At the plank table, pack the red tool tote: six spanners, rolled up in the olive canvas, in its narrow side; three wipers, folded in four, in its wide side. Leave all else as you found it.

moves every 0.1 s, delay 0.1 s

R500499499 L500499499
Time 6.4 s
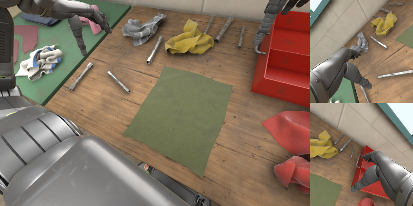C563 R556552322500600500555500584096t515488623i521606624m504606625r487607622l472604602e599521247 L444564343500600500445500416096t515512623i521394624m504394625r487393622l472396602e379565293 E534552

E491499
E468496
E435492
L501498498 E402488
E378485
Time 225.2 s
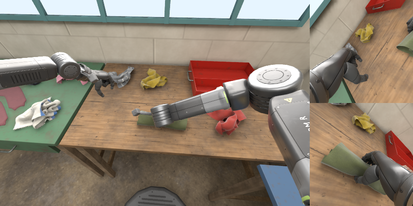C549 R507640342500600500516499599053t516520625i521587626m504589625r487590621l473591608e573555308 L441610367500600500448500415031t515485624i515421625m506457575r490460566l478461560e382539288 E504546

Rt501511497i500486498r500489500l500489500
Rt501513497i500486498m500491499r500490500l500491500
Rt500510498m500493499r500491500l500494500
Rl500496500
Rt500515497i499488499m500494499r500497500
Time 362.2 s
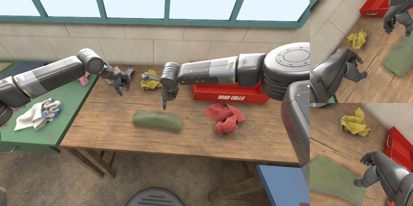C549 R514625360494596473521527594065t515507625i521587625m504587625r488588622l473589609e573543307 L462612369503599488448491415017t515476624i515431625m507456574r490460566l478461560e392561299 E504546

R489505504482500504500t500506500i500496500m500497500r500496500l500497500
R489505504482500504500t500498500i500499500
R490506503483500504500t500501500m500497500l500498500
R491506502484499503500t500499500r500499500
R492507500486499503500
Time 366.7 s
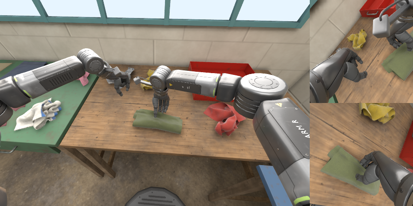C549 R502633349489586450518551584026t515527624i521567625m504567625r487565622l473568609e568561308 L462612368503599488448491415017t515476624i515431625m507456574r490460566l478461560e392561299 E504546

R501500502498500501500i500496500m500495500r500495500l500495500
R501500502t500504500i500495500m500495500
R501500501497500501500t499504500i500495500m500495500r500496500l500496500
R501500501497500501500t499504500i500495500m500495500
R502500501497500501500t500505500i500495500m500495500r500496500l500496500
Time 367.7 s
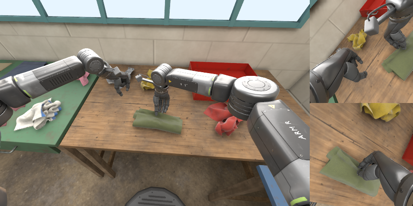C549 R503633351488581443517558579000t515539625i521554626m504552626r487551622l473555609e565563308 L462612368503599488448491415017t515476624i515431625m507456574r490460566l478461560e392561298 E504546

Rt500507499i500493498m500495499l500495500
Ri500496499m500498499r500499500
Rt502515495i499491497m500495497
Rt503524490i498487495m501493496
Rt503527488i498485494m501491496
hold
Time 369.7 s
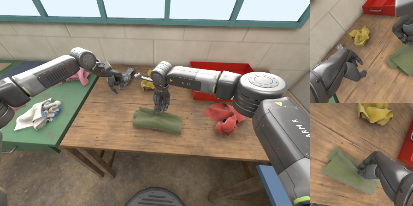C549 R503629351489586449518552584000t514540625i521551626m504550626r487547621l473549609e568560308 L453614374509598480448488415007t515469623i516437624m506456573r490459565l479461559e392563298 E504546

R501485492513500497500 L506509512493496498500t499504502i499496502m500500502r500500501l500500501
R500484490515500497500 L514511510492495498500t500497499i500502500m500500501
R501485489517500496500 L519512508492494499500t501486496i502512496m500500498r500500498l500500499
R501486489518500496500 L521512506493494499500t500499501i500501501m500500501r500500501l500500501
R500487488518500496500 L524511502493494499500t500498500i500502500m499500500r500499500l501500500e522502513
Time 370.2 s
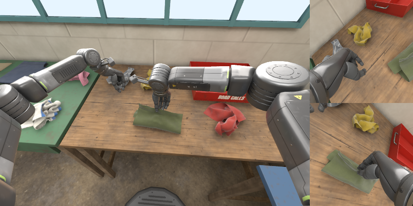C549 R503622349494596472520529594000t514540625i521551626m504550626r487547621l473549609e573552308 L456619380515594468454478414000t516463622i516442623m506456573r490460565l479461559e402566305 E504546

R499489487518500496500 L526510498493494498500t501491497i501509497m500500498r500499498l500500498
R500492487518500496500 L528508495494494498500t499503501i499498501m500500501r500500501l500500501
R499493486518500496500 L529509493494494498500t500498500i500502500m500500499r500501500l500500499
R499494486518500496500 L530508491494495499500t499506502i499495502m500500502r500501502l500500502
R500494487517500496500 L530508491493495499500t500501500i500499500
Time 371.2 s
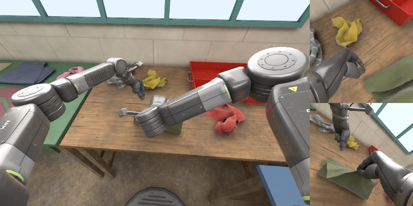C549 R503615339506595531520468593000t514540625i521551626m504550626r487547621l473549609e566545309 L485630373527583452470460414000t516460623i517445624m506457574r490460565l479461559e418571312 E504546

R501499498 L529509484498497501500t499506502i499495502m500500502r500500502l500500502
L530509484498497501500t499507502i498494502r500500502l500500502
L529509484498497501500r500500502
L526508486499497500500r500500501l500500501
L523506488499498500500
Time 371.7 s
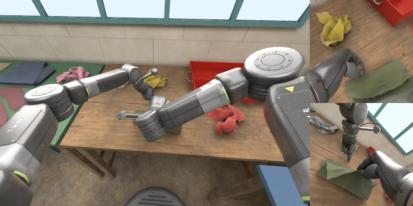C549 R502615339507594534520466592000t514540625i521551626m504550626r487547621l473549609e565545309 L500635366529581450475456414000t515463624i516443625m506456574r490460565l478461559e424572313 E504546

L517504491499499500500
L510503494
L505501497500499500500
hold
hold
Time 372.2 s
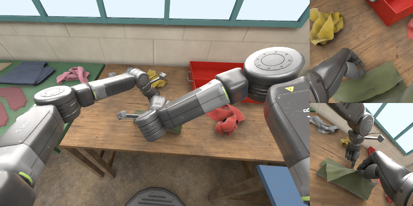C549 R502615339507594533520466592000t514540625i521551626m504550626r487547621l473549609e565545309 L508638362531581450478455414000t515464624i516442625m506456574r490460566l478461560e428574314 E504546

hold
hold
hold
L499499499
hold
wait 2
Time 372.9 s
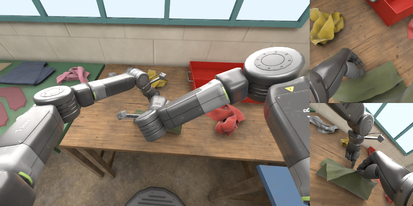C549 R502615339507594533520466592000t514540625i521551626m504550626r487547621l473549609e565545309 L507638362531581450478455414000t515464624i516442625m506456574r490460566l478461560e427574314 E504546

R501498499501500500500 L501499498
R501497498502500500500 L501500497499500501500
R501495498503500499500 L500502496497500501500
R501493498503500499500 L500503496496500501500i500499500
R501491498504500499500 L500504496497500501500t501495499i501503499m500500499l500500499
R501491499504500499500 L501504495497500501500t500499500i500501500m499500500l501500500
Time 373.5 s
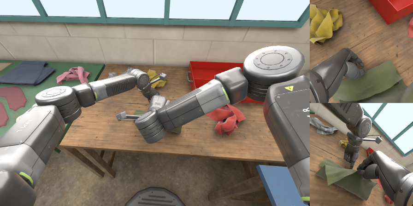C549 R503613339508593537519463591000t514540625i521551626m504550626r487547621l473549609e564544309 L507639361530579447478451415000t515464624i516442625m506456574r490460566l478461560e428575314 E504546

R502492500504500499500 Lt500495499i500504499m500500499
R502492501504500500500 L500500498499500500500t501490497i501509497m500500497r500500497l500500498
R502492502503500500500 L500499499t500502501i500499501m500500501r499500500l500500501
R502493503503501499500 Lr500500501l500500501
R501493503 Lm500500502r500500502
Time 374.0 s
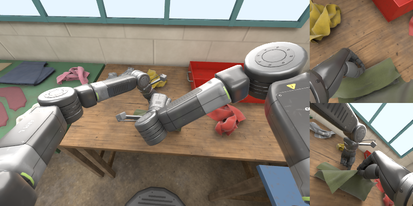C549 R503609340509590543519457588000t514540625i521551626m504550626r487547621l473549609e564542309 L507640359530578444479449417000t515459623i516446624m506456572r490460564l479461558e429575314 E504546

R501493503503500500500 Lt500502500
R501493503503500500500
R502494503503500499500
R501495502503500499500
R501496502
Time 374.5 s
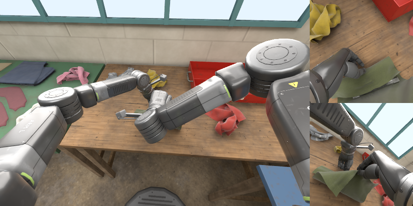C549 R504607342510588547519452586000t514540625i521551626m504550626r487547621l473549609e563541308 L507640359530578444479449417000t515463624i516443626m506456574r490460566l479461560e429575314 E504546

R501497501502500500500
R501497500
R500498499
hold
hold
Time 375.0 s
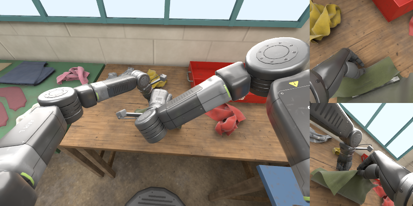C549 R504605343511587549519450584000t514540625i521551626m504550626r487547621l473549609e563540308 L507640360530578445479449417000t515463624i516443626m506456574r490460566l479461560e429575314 E504546

hold
hold
hold
hold
Lt500501501
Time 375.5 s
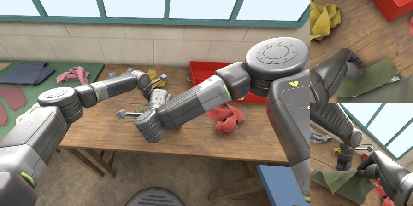C549 R504605343511587549519450585000t514540625i521551626m504550626r487547621l473549609e563540308 L507640360530578445479449417000t515463624i516443626m506456574r490460566l479461560e429575314 E504546

hold
hold
hold
hold
Lt500502500
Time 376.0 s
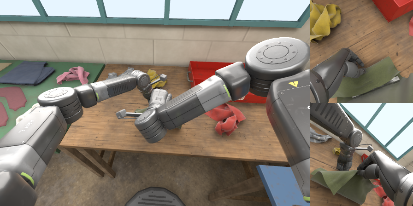C549 R504606343511587549519450585000t514540625i521551626m504550626r487547621l473549609e563540308 L507640360530578445479449417000t515463625i516443626m506456574r490460566l479461560e429575314 E504546

hold
hold
hold
hold
hold
Lt500501500
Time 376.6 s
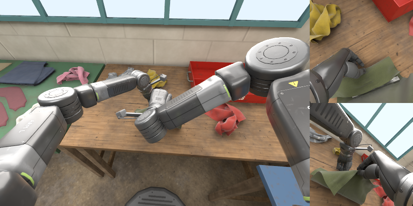C549 R504606343511587549519450585000t514540625i521551626m504550626r487547621l473549609e563540308 L507640360530578445479449417000t515463624i516443626m506456574r490460566l479461560e429575314 E504546

hold
hold
hold
R501498500 L500499498501500500500
R501498502 L500499498502500500500
R502498504 L500499498503500499500
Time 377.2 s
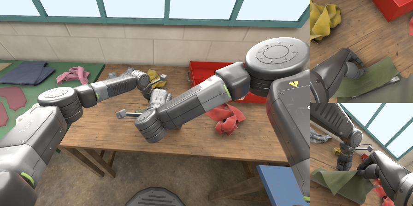C549 R504605343511587549519450585000t514540625i521551626m504550626r487547621l473549609e563540308 L507640359530578445479449417000t515463624i516443626m506456574r490460566l479461560e429575314 E504546

R502497505 L500499498503500499500t499502500
R502497506 L500499498504500499500
R502498506 L501499498504500499500e495497500
R502499506501500500500 L500500498503500499500
R502499506 L500499498502500500500t499502501
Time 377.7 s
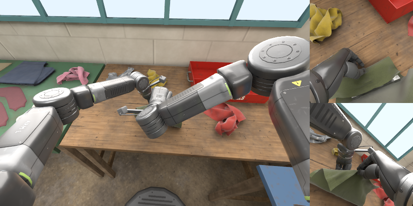C549 R505605346511587549519450585000t514540625i521551626m504550626r487547621l473549609e564540308 L507640359531581450478455414000t515463624i516443626m506456574r490460566l479461560e426575313 E504546

R502499506502500500500
R502500506502500499500
R502500505502500499500 Lt499503501
R501500503
R501499502 Lt499504501
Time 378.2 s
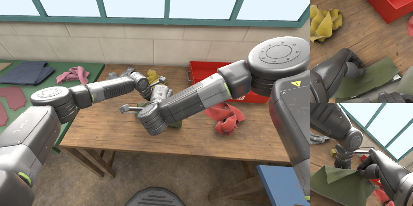C549 R506606350512585551518448583000t514540625i521551626m504550626r487547621l473549609e564540308 L507640359531581451478456413000t515462624i516443626m506456574r490460566l479461560e425574313 E504546

R501499501501500500500
hold
Lt499504501
hold
hold
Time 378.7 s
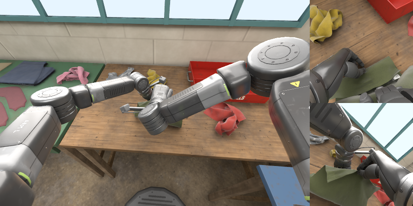C549 R506606351512585552518447583000t514540625i521551626m504550626r487547621l473549609e564540308 L507640359531581451478456413000t515462624i516443626m506456574r490460566l479461560e425574313 E504546

Lt499504501
hold
Lt499505501
L500499500
L500498501
L498497503
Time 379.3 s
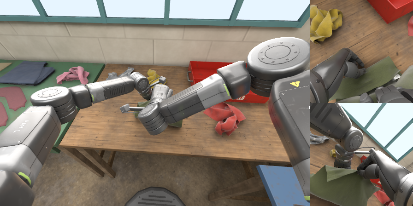C549 R506606351512585552518447583000t514540625i521551626m504550626r487547621l473549609e564540308 L507640359531581451478456413000t515464624i516443626m506456574r490460566l479461560e425574313 E504546

L497495506
L493494509501500500500
R500499499 L489493511t500501500i499499500
R500500499 L481492513502501500500t501499500i500498500
R500501500499500500500 L475490514503503500500t501498499
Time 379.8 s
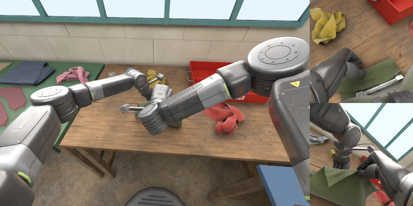C549 R506606351512585552518447583000t514540625i521551626m504550626r487547621l473549609e564540308 L504639363531582451478457413003t514467625i516443626m506456574r490460566l479461560e425574313 E504546

R501501501 L468489514504504500500t501500499i500497499
R501501501498500501500 L462489515504504501500t500499500i499499500
R501501501 L458489514505504501500t500504500i499495500e480492495
R501501502498500501500 L459489512506504501500t500502500i500497500
R502503503496500501500 L459487509508504501500t500506500i500494500
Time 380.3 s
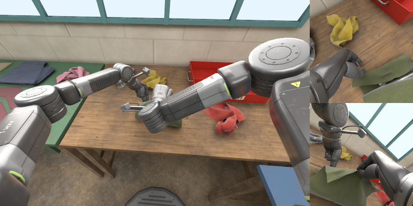C549 R506607351511586550519449584000t514540625i521551626m504550626r487547621l473549609e565540308 L487634371527585455472462412003t515467625i516440626m506456575r490460566l479461560e417572311 E504546

R502505505495500501500 L461487504509504502500t500501500i500499500
R503506508493500502500 L462484500511504502500t500506500i499494500
R503506510491500502500 L462483496512504502500t500501500i499499500
R503506511490499502500 L462483493513504503500t500506500i499493500
R503507512489499503500 L463483492514504503500t500501500i500499500e465490475
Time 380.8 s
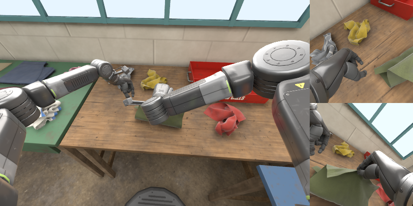C549 R507611355509591540520459589000t514540625i521551626m504550626r487547621l473549609e568541308 L465627374522593469467477408012t515473624i515434625m506456575r490460566l479461560e400568304 E504546

R504508512489500503500 L465483492513504502500t500506500i500494500e468490475
R504508512489500503500 L468485493512504502500t500501500i500499500
R503509511489500502500 L474489494510503502500t500506500i500494500
R504509511488500502500 L482491495507502501500t500501500i500499500
R503510510488500503500 L490494497504501501500t500506500i500494500
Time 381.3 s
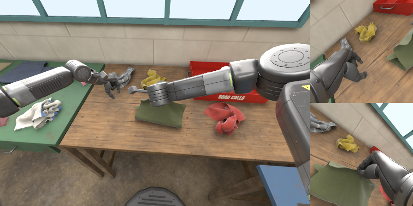C549 R508615361505598521521479595000t514540625i521551626m504550626r487547621l473549609e572543308 L448620372517598490461497408019t515477625i515429625m506456575r490460566l479461560e385564291 E504546

R503511509488500503500 L497496499t501501500i500499500
R503511509488500503500 L500498499t501506500i500494500
R503511509488500503500 Lt500501500i500499500
R503511508488500503500 Lt500506500i500494500
R503512507488500503500 Lt500501500i500499500
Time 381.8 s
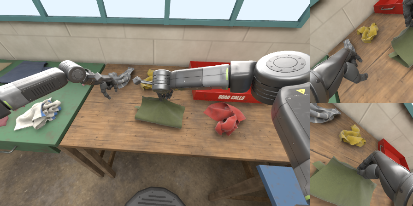C549 R509622365500600498521502598000t514540625i521551626m504550626r487547621l473549609e572547308 L445619372516598493460500408028t515483625i515423625m506456575r490460566l479461560e382564289 E504546

R502512506489500503500 Lt500506500i500494500
R502512505490500502500 Lt500501500i500499500
R502513503491500502500 Lt500507500i500494500
R502512503491500502500 Lt500502500i500499500
R501511502492500502500 Lt500507500i500494500
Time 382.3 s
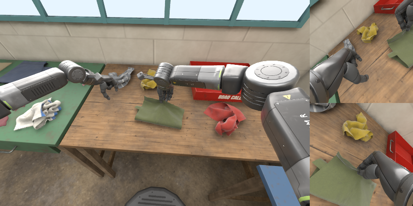C549 R509629368495598478521522595000t514540625i521551626m504550626r487547621l473549609e569553309 L445619372516598493460500408035t515488625i515418626m506456575r490460566l479461560e383564289 E504546

R501510501493500501500 Lt500502500i500498500
R501507500495500501500 Lt500505500i500495500
R501504500497500501500
hold
hold
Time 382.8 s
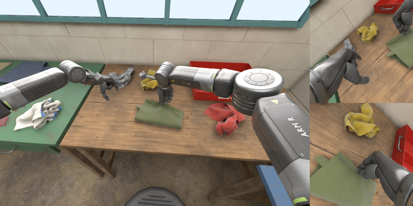C549 R510634369493594467520533592000t514541625i521551626m504550626r487547621l473549609e565558309 L445619372516598493460500408045t515494625i515412626m506456575r490460566l479461560e383564289 E504546

R501499499500500500500
hold
hold
R501497498501500500500
R501494497502500500500
R500491496504500499500
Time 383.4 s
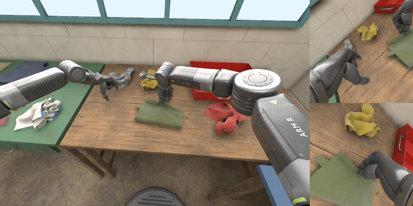C549 R510634368493594467520534592000t514541625i521551626m504550626r487547621l473549609e565558309 L445619372516598493460500408047t515495625i515411626m506456575r490460566l479461560e383564289 E504546

R500488495506500498500
R500486493508500498500
R500483492509500499500 Lt500501500
R499483490510500498500 L504499500499500500500t500496500i500504500m500500499r500500499l500500499
R499483490510500498500 L509500502498499500500t500499500i500501500m500500499r499500500l500500499
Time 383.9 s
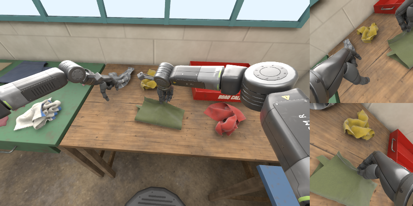C549 R509628366495598478521522595000t514541625i521551626m504550626r487547621l473549609e569553309 L445619372516598493460500408047t515496625i515411626m506456575r490460566l479461560e383564289 E504546

R498484488511500498500 L515502505496499500500t500495500i500505500r500500499
R498484485512500498500 L521504507495499500500t501487499i501513499m500500497r500500497l500500498
R498484483513500497500 L526506509493498499500t500500499i500501500m500500501r500500501l500500501
R498485482514500497500 L530506509492498499500t500492500i500507500m500500499r500500499l500500499
R497486481514500497500e496486499 L532506508492498499500t499504500i499495500m500500502r500500502l501500501
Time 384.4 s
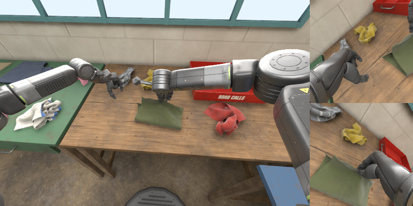C549 R508620361500600500521500598000t514540625i521551626m504550626r487547621l473549609e573545308 L453621375517597485462493408032t516486624i516421625m506456572r490460564l478461558e390565296 E504546

R497486481513500497500 L533505507493498499500t500501500i500499500
R497489480511500497500 L533504504494497498500t500503500i500497500
R497491479510500498500 L534503500496496498500t500498500i500502500e521501514
R497492479509500498500 L535501498497496497500t500493500i500507500m500500499r500500499e518500511
R498493479508500498500 L535500496498497497500t500498500i500502500m500501500r500499500e517501510
